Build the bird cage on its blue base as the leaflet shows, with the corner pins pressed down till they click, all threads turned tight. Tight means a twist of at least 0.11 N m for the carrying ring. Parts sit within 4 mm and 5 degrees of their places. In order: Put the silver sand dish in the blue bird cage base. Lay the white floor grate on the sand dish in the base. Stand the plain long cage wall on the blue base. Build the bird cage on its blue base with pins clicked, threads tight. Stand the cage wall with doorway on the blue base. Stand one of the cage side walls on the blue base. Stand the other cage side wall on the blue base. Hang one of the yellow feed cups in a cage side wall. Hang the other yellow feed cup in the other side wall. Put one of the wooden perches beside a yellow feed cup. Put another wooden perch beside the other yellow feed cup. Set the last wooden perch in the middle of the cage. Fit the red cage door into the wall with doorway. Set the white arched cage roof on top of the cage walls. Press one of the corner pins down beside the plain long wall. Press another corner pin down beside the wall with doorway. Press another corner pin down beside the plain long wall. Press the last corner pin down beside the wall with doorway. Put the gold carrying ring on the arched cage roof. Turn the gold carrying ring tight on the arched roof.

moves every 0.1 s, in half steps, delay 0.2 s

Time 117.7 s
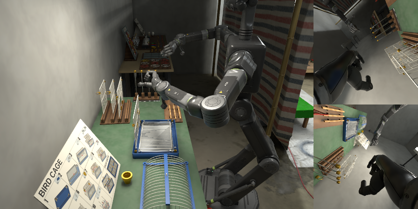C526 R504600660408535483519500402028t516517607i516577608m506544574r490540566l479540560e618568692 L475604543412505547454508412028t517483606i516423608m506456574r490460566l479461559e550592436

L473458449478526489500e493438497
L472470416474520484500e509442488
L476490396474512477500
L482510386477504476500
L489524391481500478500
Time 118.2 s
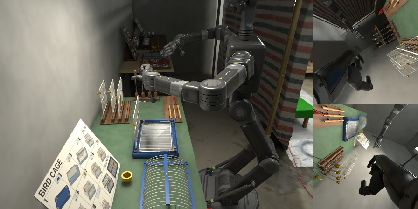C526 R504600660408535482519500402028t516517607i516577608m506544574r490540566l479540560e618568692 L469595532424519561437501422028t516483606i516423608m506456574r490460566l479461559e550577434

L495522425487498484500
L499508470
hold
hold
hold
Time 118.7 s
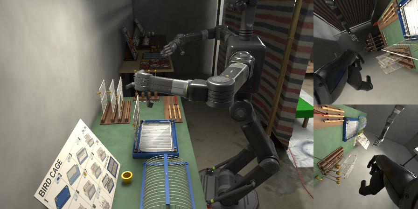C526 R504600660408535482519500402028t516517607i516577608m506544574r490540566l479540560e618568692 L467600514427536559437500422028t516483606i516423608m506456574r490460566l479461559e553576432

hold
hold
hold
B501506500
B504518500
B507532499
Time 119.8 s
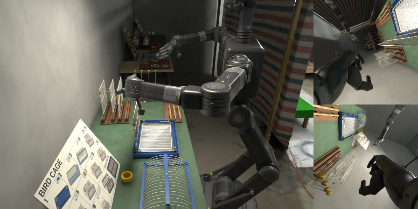C526 R493600637408535483519501402028t516517607i516577608m506544574r490540566l479540560e607568670 L456600491427536559437500422028t516483606i516423608m506456574r490460566l479461559e542576410

B508539499
B506528499
B503515500
hold
hold
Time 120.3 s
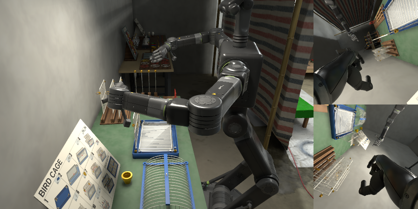C526 R485600621408536483518501402028t516517607i516577608m506544574r490540566l479540560e600568653 L447600475428536559437500423028t516483606i516423608m506456574r490460566l479461559e533576394

hold
hold
hold
hold
hold
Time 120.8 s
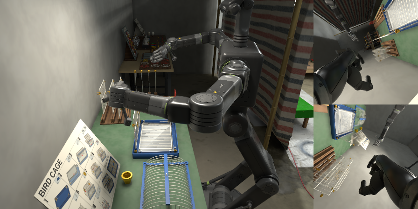C526 R486600622408535483518500402028t516517607i516577608m506544574r490540566l479540560e599568654 L448600476428536559437500422028t516483606i516423608m506456574r490460566l479461559e533576394

hold
hold
R475532486499502504500t500499500i500501500
R447566471499506508500
R429590462499508513500
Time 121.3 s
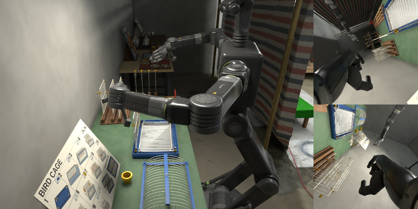C526 R485600621408535483518500402028t516517607i516577608m506544574r490540566l479540560e599568653 L448600476428536559437500422028t516483606i516423608m506456574r490460566l479461559e533576394

R426588463499508513500
R429588462498508512500
R431586463498508512500
R433588463499508513500
R431588463499510513500
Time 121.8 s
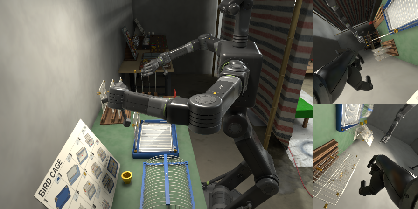C526 R466623612404526488512500401030t516516607i516578608m506544574r490540566l479540560e579579650 L447600476428536559437500422028t516483606i516423608m506456574r490460566l479461559e533576394

R431588463499510514500e431580456
R436582465499508513500e435576451
R460554476499506508500
R485520490
hold
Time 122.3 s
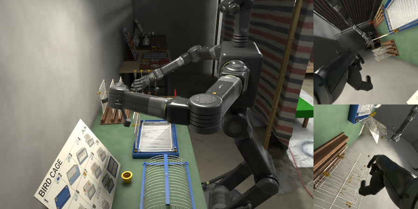C526 R450643603402516494506500400030t516516607i516578608m506544574r490540566l479540560e564597641 L447600476428536559437500422028t516483606i516423608m506456574r490460566l479461559e533576394

R504496501
hold
hold
hold
hold
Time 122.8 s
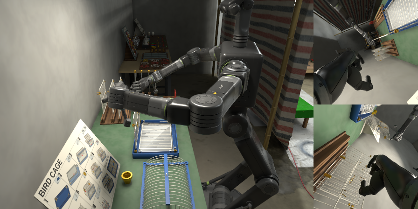C526 R450643603401516495505500400030t516516607i516578608m506544574r490540566l479540560e564598640 L448600476428536559437500422028t516483606i516423608m506456574r490460566l479461559e533576394

hold
hold
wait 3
R501496503
hold
hold
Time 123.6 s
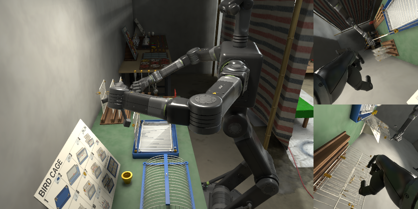C526 R450643603401516495505500400030t516516607i516578608m506544574r490540566l479540560e564598640 L447600476428536559437500422028t516483606i516423608m506456574r490460566l479461559e533576394

hold
R468496500499498502500
R434494500501496503500
R420494497
R431496497
R450496496500500500500
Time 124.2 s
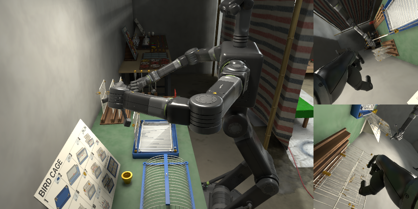C526 R441642604401515493507500400030t516516607i516578608m506544574r490540566l479540560e554598633 L448600476428536559437500422028t516483606i516423608m506456574r490460566l479461559e533576394

R467494498
R485496501
hold
hold
hold
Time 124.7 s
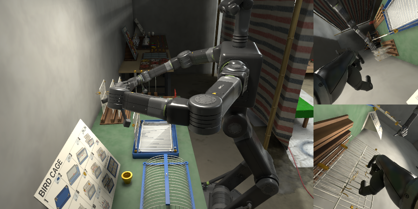C526 R431642603401515493507500400029t516517607i516578608m506544574r490540566l479540560e546599626 L448600476428536559437500422028t516483606i516423608m506456574r490460566l479461559e533576393

Rt500502500i500497500
Rt500505500i500495500
Ri500495500
Rt501504500i501495500
Rt500501500i500499500
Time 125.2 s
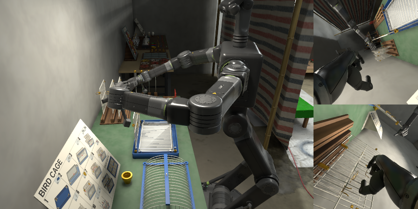C526 R431642603401515493507500400024t516520607i516574608m506544574r490540566l479540560e546599626 L447600476428536559437500422028t516483606i516423608m506456574r490460566l479461559e533576394

Ri500498499
Rt500503499i501495498m500500497r500500498l500500498
Rt500505498i501493497r500500497
Rm500500497l501500497
Rt500507498i501492497m500500497r500500497
Rm500500497r500500497l501501498
Rm500500497l500500498
Rm500500497r500500497l500500498
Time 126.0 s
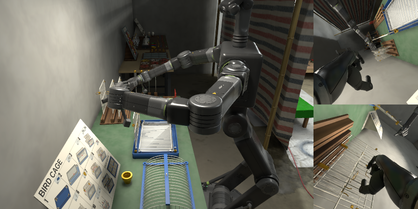C526 R431642603401515493507500400023t516520606i516573608m506544570r490540562l479540557e546599626 L447600476428536559437500422028t516483606i516423608m506456574r490460566l479461559e533576394

hold
Rm500500497r500500497l500501498
hold
R502488501m500500497r499501498l500501498
R502474501
R502446501
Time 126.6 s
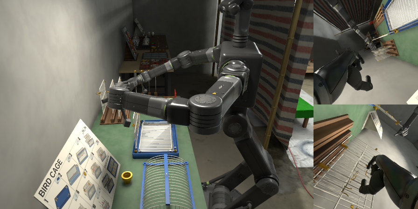C526 R431642603401515493507500400023t516520606i516573608m506544564r490540558l479541553e546599626 L447600476428536559437500422028t516483606i516423608m506456574r490460566l479461559e533576394

R504418501m500501499r500501499l500501499
R504394501
R504382501e511426528
R504378501r500502499l500500499e508422523
R502378501e509424516
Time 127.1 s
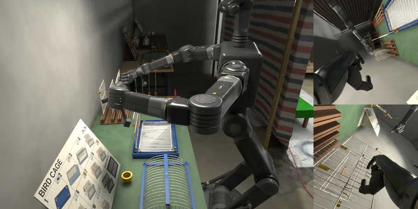C526 R431622603401515493507500400024t516520607i517572608m506545562r490541556l478542551e549587633 L448600476428536559437500422028t516483606i516423608m506456574r490460566l479461559e533576393

R502378501e508428512
R504378500e508430507
R504376500e510426502
R504376500e506426496
R502402501e503444493
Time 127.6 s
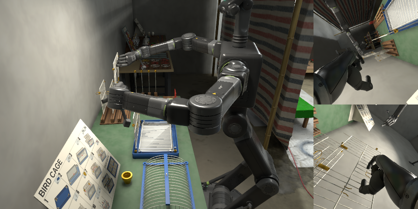C526 R431592603401515493507500400024t516520607i517572608m506545562r490543556l478542551e552569636 L447600476428536559437500422028t516483606i516423608m506456574r490460566l479461559e533576393

R502446501e500470494
hold
hold
hold
hold
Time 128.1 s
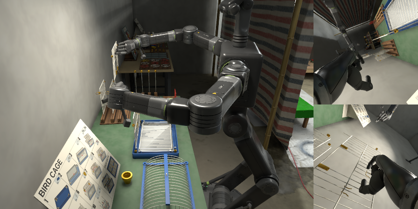C526 R431580603401515493507500400024t516520607i517572608m506545562r490543556l478542551e553561635 L447600476428536559437500422028t516483606i516423608m506456574r490460566l479461559e533576394

hold
hold
hold
B499500501
B494496505
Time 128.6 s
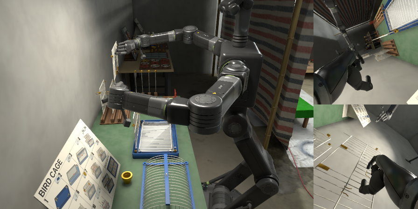C526 R431580603401515493507500400024t516520607i517572608m506545562r490543556l478542551e553561635 L448600476428536559437500422028t516483606i516423608m506456574r490460566l479461559e533576393

B483490514
B471482524
B461476533
B455471538
B450468542
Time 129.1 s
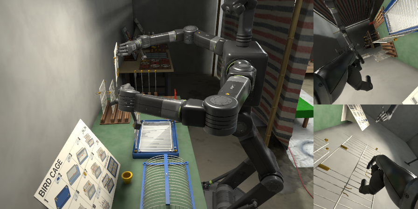C526 R438580595402515486514500401024t516520607i517572608m506545562r490543556l478542551e559561637 L463600470424536554442500418028t516483606i516423608m506456574r490460566l479461559e555576393

B450468543
B452470541
B457473537
B466478529
B476484521
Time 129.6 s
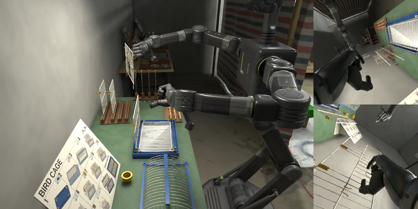C526 R458580582405515471529500404024t516520607i517572608m506545562r490543556l478542551e568561639 L502600462416536542455500411028t516483606i516423608m506456574r490460566l479461559e603576400

B487492511
hold
hold
hold
R504496500
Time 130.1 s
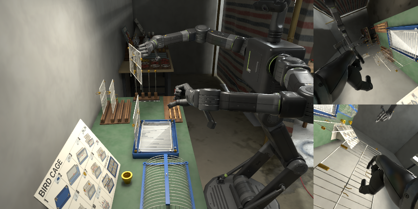C526 R463580580406515468533500405024t516520607i517572608m506545562r490543556l478542551e571561641 L511599461415536538459499409028t516483606i516423608m506456574r490460566l479461559e615576403

hold
hold
hold
hold
hold
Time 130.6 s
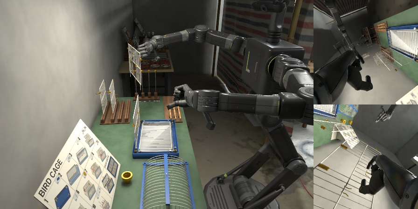C526 R463579579406515468533500405024t516520607i517572608m506545562r490543556l478542551e572561641 L511600461415536538459500409028t516483606i516423608m506456574r490460566l479461559e615576403

hold
R508498497
R535502471500504500500
R564508439500508500500
R582512420500512500500
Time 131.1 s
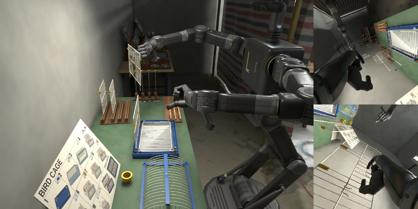C526 R464580577406515469532500405024t516520607i517572608m506545562r490543556l478542551e572561642 L511600460415536538459500409028t516483606i516423608m506456574r490460566l479461559e615576403

R586514417501512498500
R583520418501512498500
R580526420501510498500
R577538423499510497500
R576546424498510499500
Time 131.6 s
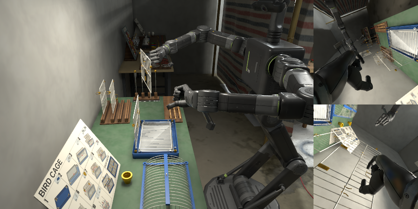C526 R484585557404516478522501402024t516520607i517572608m506545562r490543556l478542551e576564648 L511600460415536538459500409028t516483606i516423608m506456574r490460566l479461559e615576403

R572556429500512500500
R568560434500512500500
R565570437500512500500
R564576439500512500500
R561578442500512500500
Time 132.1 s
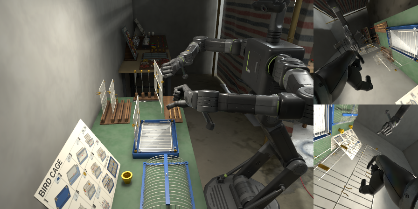C526 R500600539402517488512500401024t516520607i517572608m506545562r490543556l478542551e570582642 L511600460415536538459500409028t516483606i516423608m506456574r490460566l479461559e615576403

R559578441498510499500
R559580441499510497500e485578432
R558578445501510498500e492574432
R550580455500510500500e500572440
R536578469
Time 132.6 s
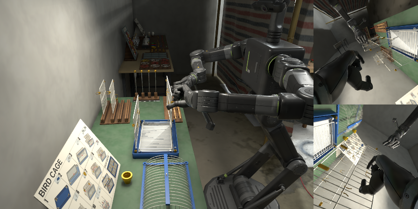C526 R514620524402519497503500400024t516520607i517572608m506545562r490543556l478542551e567603628 L511600460415536538459500409028t516483606i516423608m506456574r490460566l479461559e615576403

R518552486500504500500
R508518497
hold
hold
hold
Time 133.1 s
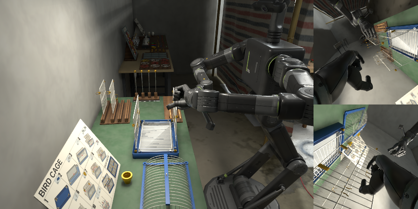C526 R519631520402518501499500400024t516520607i517572608m506545562r490543556l478542551e568612622 L511600460415536538459500409028t516483606i516423608m506456574r490460566l479461559e615576403

hold
hold
R501508503
R501518503
R501524503
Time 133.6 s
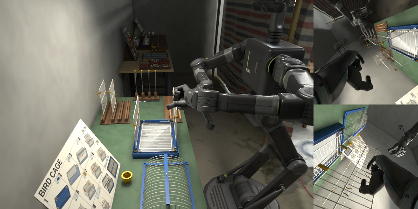C526 R519631520402518501499500400024t516520607i517572608m506545562r490543556l478542551e568612622 L511600460415536538459500409028t516483606i516423608m506456574r490460566l479461559e615576403

R502522501499500502500
hold
hold
hold
R501498503
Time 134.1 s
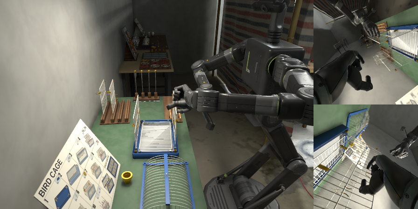C526 R519636520402518501499500400024t516520607i517572608m506545562r490543556l478542551e570615621 L511600460415536538459500409028t516483606i516423608m506456574r490460566l479461559e615576403

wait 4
R503498503
hold
hold
hold
R503508503
R503520503
R503528503
R502526501
R502516501
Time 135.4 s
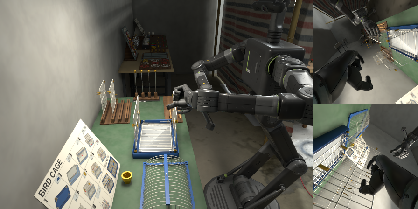C526 R519639520402518501499500400024t516520607i517572608m506545562r490543556l478542551e571617621 L511600460415536538459500409028t516483606i516423608m506456574r490460566l479461559e615576403

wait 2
R504500501t500505498i501494499
Rt500502500i500498500
Rt500499500i500501500
Rt500498500i500502500
Rt499498500i500503500
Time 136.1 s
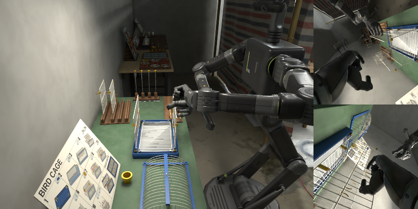C526 R519642520402518501499500400024t516520607i516572608m506545562r490543556l478542551e572619621 L511600460415536538459500409028t516483606i516423608m506456574r490460566l479461559e615576403

Rt500497500i500503500m500499502r500499501l500499501
Rt500498500m500499506r500499502
Rm500499508r500498506l501498505
R504496501m500499507r500499505l501499503
R518496503t500501500m500500506r500497505l501499506e498496499
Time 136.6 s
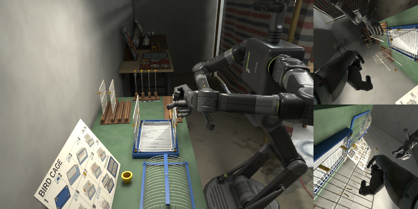C526 R519642520402518501499500400028t516517607i516576608m506544568r490542558l478541552e572619621 L511600460415536538459500409028t516483606i516423608m506456574r490460566l479461559e615576403

R540498503r500498503
R568498503r500499503l500499504
R583496508m500500501l500500502
R560480538501494498500
R525464574501490496500r500501501e514456585
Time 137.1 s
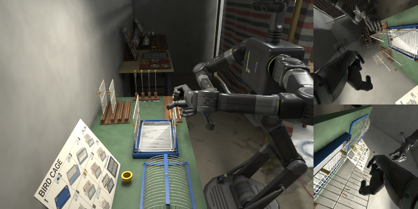C526 R530642520402518501499500400028t516518607i516576608m506543574r490539564l478539559e574621622 L511600460415536538459500409028t516483606i516423608m506456574r490460566l479461559e615576403

R493454600502488494500r500501501e517424612
R478452607500486494500r500501501e530412617
R470450606500486494500e545408616
R470448606500486494500e558406606
R470448606502484494500
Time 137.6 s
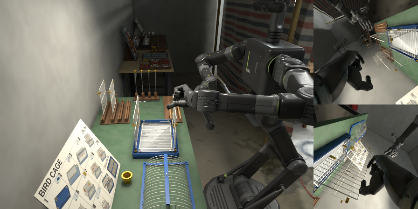C526 R530632542403522491510501400027t516518607i516576608m506543574r490540566l478539559e581605647 L511600461415536538459500409028t516483606i516423608m506456574r490460566l479461559e615576403

R469450608502484494500
R469450608500486494500
R469450608500486494500
R469448608500486494500
R470448606500486494500
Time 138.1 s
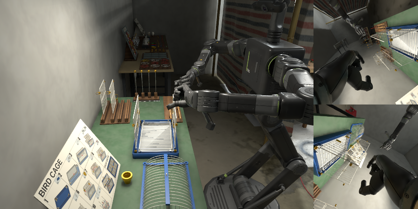C526 R523620568406527479523501403027t516518607i516576608m506543574r490540566l478539559e600585666 L511600460415536538459500409028t516483606i516423608m506456574r490460566l479461559e615576403

R470450606500486494500
R468450604502484494500
R468452605502484494500
R468452605503486493500
R468454605503486493500
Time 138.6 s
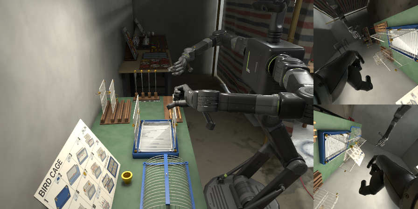C526 R515608594411532467535501406027t516518607i516576608m506543574r490540566l478539559e612573672 L511600461415536538459500409028t516483606i516423608m506456574r490460566l479461559e615576403

R471454598502486494500
R480470563501490496500
R491488524
hold
hold
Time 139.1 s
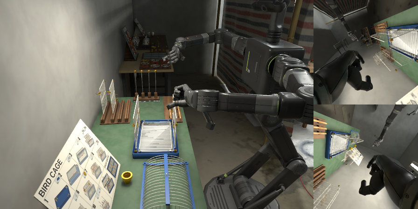C526 R510600612416535459544500410027t516518607i516576608m506543574r490540566l478539559e612571672 L511600461415536538459500409028t516483606i516423608m506456574r490460566l479461559e615576403

hold
R503498499
hold
hold
hold
hold
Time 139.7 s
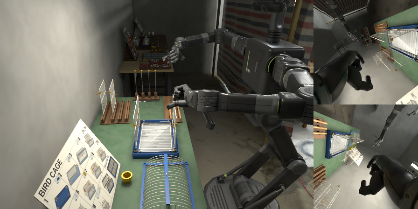C526 R510600612416536459544500410027t516518607i516576608m506543574r490540566l478539559e612571672 L511600461415536538459500409028t516483606i516423608m506456574r490460566l479461559e615576403

hold
R501500498
R499500497
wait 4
B505495500
B514486500
B523476500
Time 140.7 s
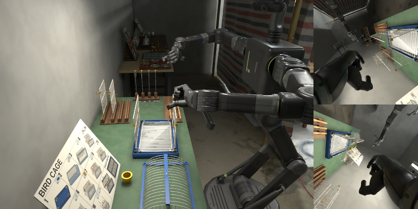C526 R510600612416536459544500410027t516518607i516576608m506543574r490540566l478539559e611571672 L511600461415536538459500409028t516483606i516423608m506456574r490460566l479461559e614576404

B531468499
B538462499
B542458500
B544456500
B542458499
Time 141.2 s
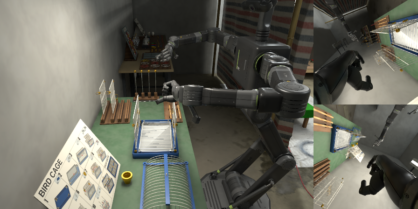C526 R494600628416536460543500410027t516518607i516576608m506543574r490540566l478539559e593571690 L495600477415536538459500409028t516483606i516423608m506456574r490460566l479461559e596576422

B538461499
B532467500
B526474500
B516484500
hold
